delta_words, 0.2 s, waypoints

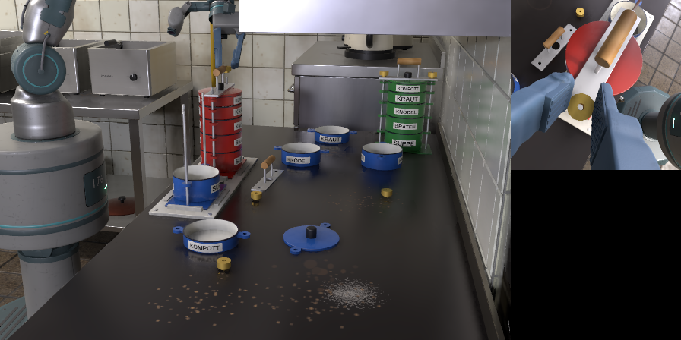R -89 232 1582, 2 83 -56, -100 -1 -5, 23. Base. Camera 505, 0 32 95, 100 0 0

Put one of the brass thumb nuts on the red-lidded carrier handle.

R down 3 near 11 tipaway 0 close 23 B500500500
